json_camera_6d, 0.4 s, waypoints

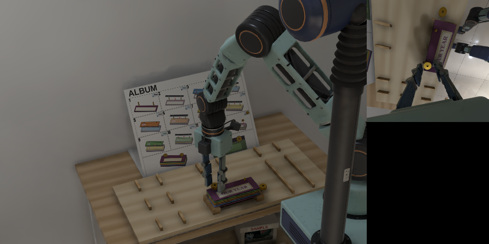R 94 179 1824, 6 85 53, 76 31 -57, 36. Base. Camera 1214, -5 -85 -53
{"arm": {"position": [0.094, 0.179, 1.824], "rotation": [0.646, -0.435, 0.627, 0.761, 0.307, -0.572], "gripper": 0.036}, "base": [0.000, 0.000, 0.000]}

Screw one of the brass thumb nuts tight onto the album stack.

{"arm": {"position": [0.093, 0.178, 1.824], "rotation": [0.183, -0.526, 0.830, 0.982, 0.050, -0.185], "gripper": 0.036}, "base": [-0.001, 0.000, 0.000]}
